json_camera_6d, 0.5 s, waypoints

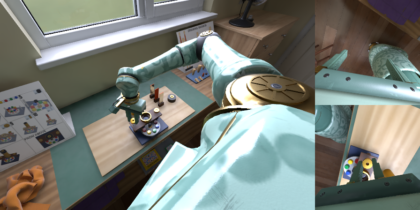R -112 69 573, -5 75 66, -93 -28 23, 26. L -308 589 357, 0 65 76, 61 -60 52, 110. Base. Head -52 49. Camera 1327, 0 -65 -76
{"right": {"position": [-0.112, 0.069, 0.573], "rotation": [-0.357, 0.607, -0.710, -0.933, -0.275, 0.234], "gripper": 0.026}, "left": {"position": [-0.308, 0.589, 0.357], "rotation": [-0.793, -0.463, 0.397, 0.609, -0.602, 0.516], "gripper": 0.110}, "base": [0.000, 0.000, 0.000], "head": [-0.916, 0.862]}

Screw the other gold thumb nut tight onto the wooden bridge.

{"right": {"position": [-0.112, 0.075, 0.581], "rotation": [-0.360, 0.607, -0.709, -0.931, -0.277, 0.235], "gripper": 0.016}, "left": {"position": [-0.308, 0.589, 0.357], "rotation": [-0.793, -0.463, 0.396, 0.609, -0.602, 0.516], "gripper": 0.110}, "base": [0.000, 0.000, 0.000], "head": [-0.915, 0.862]}
